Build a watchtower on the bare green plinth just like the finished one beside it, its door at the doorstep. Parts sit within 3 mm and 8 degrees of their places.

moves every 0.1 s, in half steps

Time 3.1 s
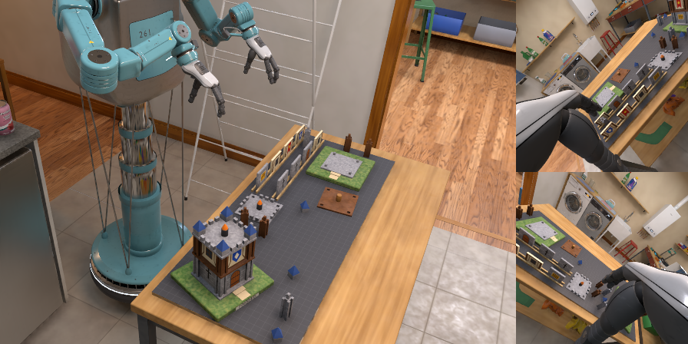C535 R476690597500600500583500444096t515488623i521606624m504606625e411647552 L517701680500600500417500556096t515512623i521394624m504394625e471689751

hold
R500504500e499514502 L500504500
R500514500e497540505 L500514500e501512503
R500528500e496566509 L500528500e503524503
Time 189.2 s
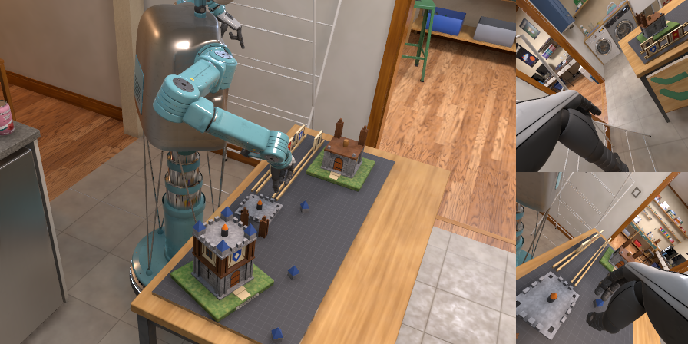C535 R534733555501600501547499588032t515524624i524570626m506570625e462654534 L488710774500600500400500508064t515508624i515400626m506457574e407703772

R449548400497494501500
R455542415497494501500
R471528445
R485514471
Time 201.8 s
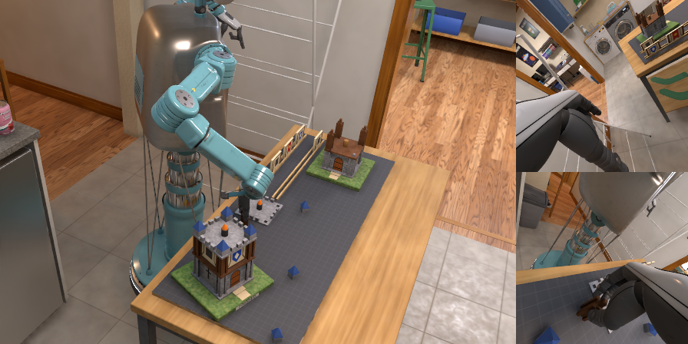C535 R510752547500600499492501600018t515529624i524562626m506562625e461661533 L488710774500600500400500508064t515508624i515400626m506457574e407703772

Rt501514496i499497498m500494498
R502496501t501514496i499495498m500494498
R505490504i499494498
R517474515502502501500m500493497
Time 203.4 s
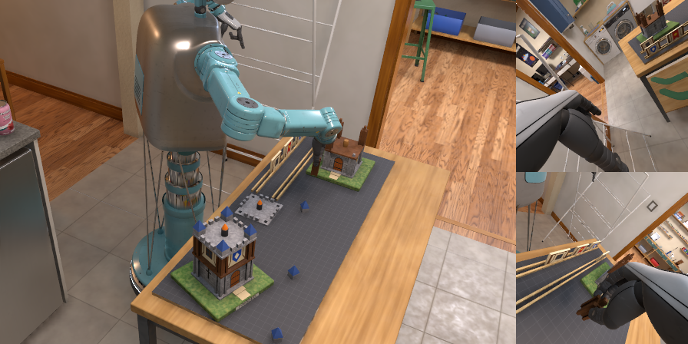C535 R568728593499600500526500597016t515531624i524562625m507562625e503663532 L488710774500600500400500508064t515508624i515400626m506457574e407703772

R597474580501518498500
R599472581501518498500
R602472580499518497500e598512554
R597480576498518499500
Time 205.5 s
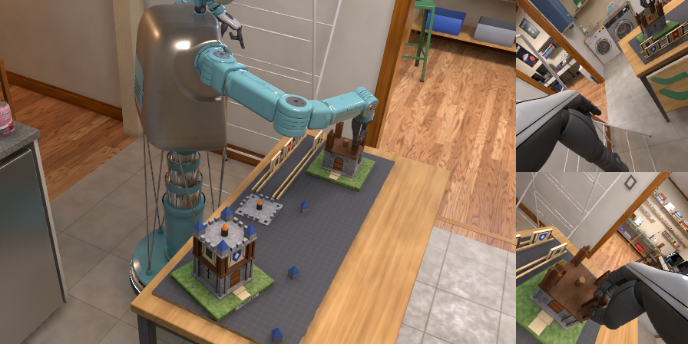C535 R601725618501600500543500590016t515531624i524562625m507562625e537670551 L488710774500600500400500508064t515508624i515400626m506457574e407703772

R500512500t500512497
R500510500
R500506500
R500504500
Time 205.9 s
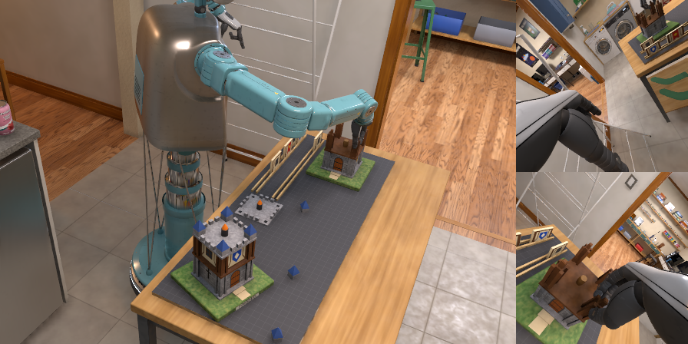C535 R601727618501600500543500590016t515531624i524562625m507562625e537670551 L488710774500600500400500508064t515508624i515400626m506457574e407703772

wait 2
Rt500506499i500498500m499496499
Rt500501500i500500501m500499500
Rt500499500i500501500m500501500
Rt500499500i500502500m500502500
Rt500498500i500502500m500502500
Rt500497500i500503500m500503500
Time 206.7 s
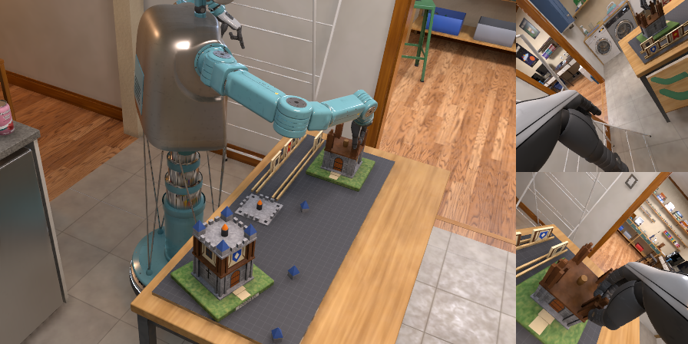C535 R601727618501600500543500590020t515529625i524564625m507564625e537670551 L488710774500600500400500508064t515508624i515400626m506457574e407703772

Rt500495500i500505500m500505500
Ri500504500
Rm500503500
hold
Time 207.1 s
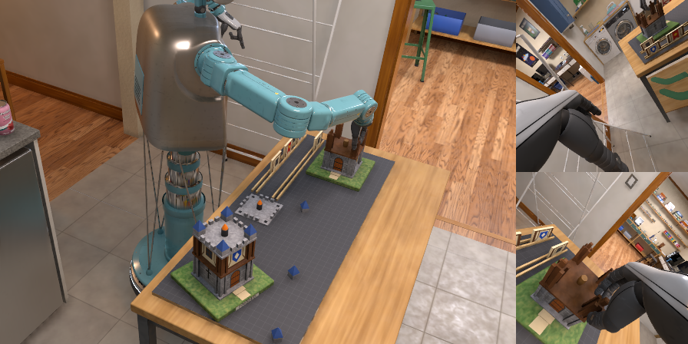C535 R601727618501600500543500590030t515524625i524569625m507569625e537671551 L488710774500600500400500508064t515508624i515400626m506457574e407703772

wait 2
R498496499
R496488500499502502500
R483472508501512503500
R465456519502526501500
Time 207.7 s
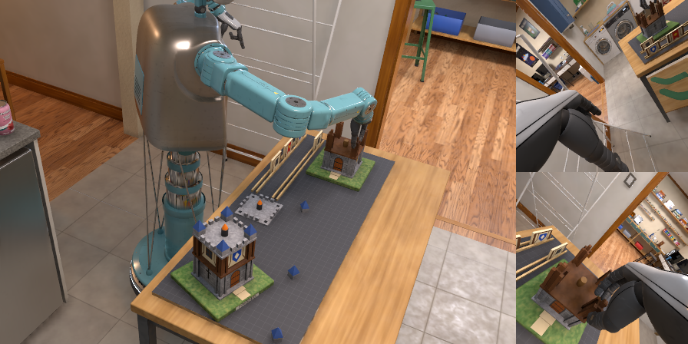C535 R600725618500600500546500589030t515524625i524569625m507569625e536670551 L488710774500600500400500508064t515508624i515400626m506457574e407703772

R446450530500540500500
R433456540497552501500
R433470546499560502500
R440486554502562501500
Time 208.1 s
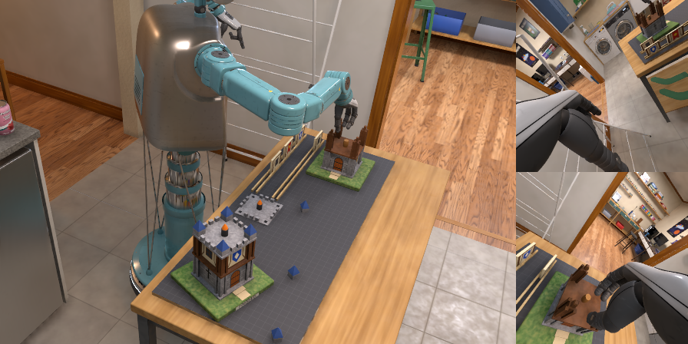C535 R587716626500600499574501567030t515524625i524569625m507569625e533666547 L488710774500600500400500508064t515508624i515400626m506457574e407703772

R449498558502564501500e540498538
R458508562500564500500e560498561
R467512566500562500500
R474514570500562500500
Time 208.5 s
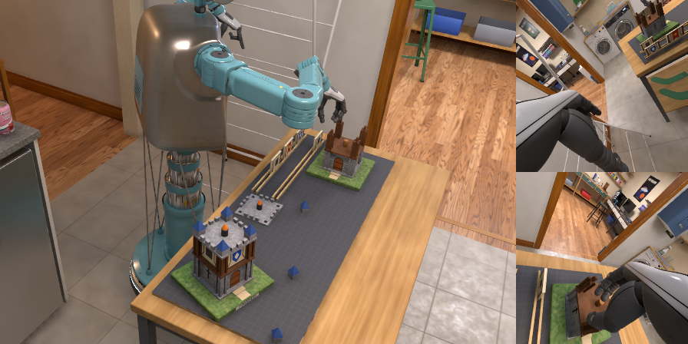C535 R578717639500600499596501528030t515524625i524569625m507569625e544667559 L488710773500600500400500507064t515508624i515400626m506457574e407703772

R482520573500562500500
R491532577500562500500
R497556578500560500500
R504584572500554500500e525550628
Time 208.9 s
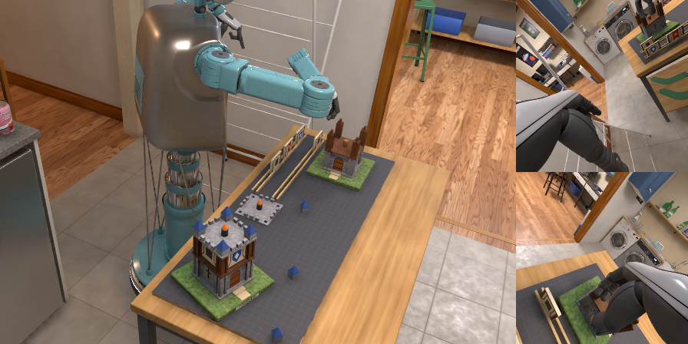C535 R575724655499600500599501484030t515524625i524569625m507569625e557673586 L488710774500600500400500507064t515508624i515400626m506457574e407703772

R506598562501546498500e508556607
R508594550501536498500e496554584
R507574536501524498500
R503544521500512500500
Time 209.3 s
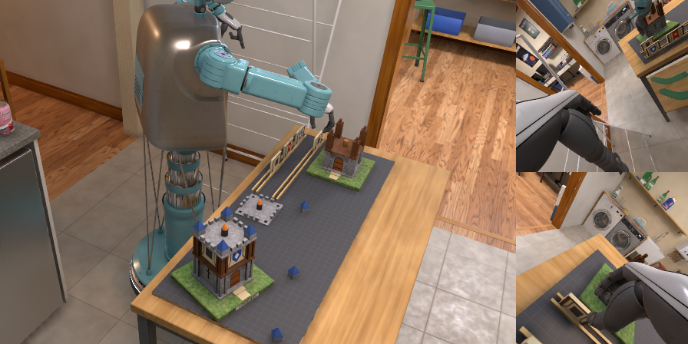C535 R577743666500600499591500458030t515524625i524569625m507569625e557683605 L488710774500600500400500508064t515508624i515400626m506457574e407703772

R502520510
hold
hold
hold
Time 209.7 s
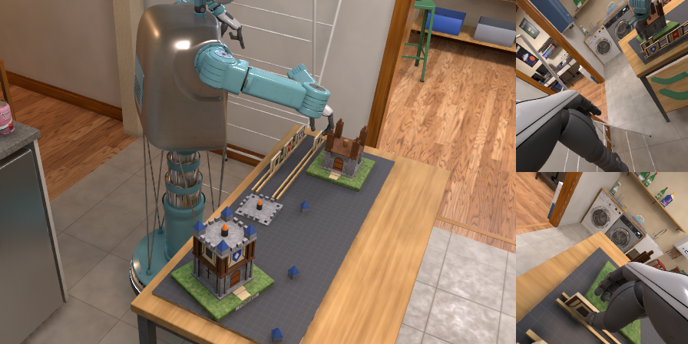C535 R577745667499600500590500456030t515524625i524569625m507569625e557685607 L488710774500600500400500508064t515508624i515400626m506457574e407703772

R502514501501502498500
R502526501
R500530500
R500524500
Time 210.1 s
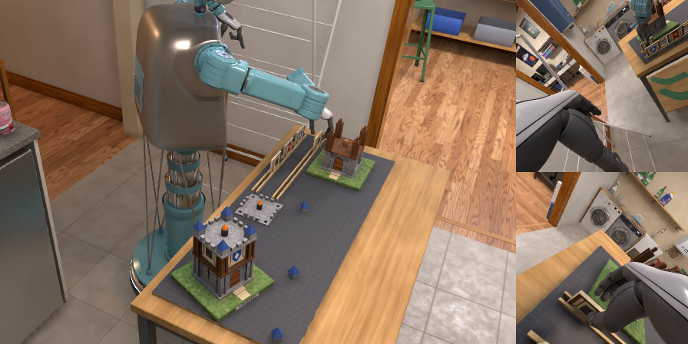C535 R578750667500600500589500455030t515524625i524569625m507569625e556687607 L488710774500600500400500508064t515508624i515400626m506457574e407703772

R499514502
hold
R500500500
hold
Rt500504500i500497500m500497500
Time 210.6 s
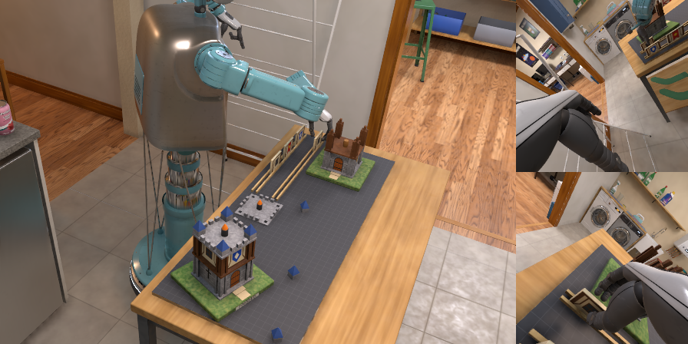C535 R578751668500600500589500455030t515524625i524569625m507569625e556688608 L488710774500600500400500508064t515508624i515400626m506457574e407703772

Rt500506500i500495500m500495500
Rt500506500i500495500m500495500
Rt500506500i500494500m500495500
Rt500505500i500494500m500495500
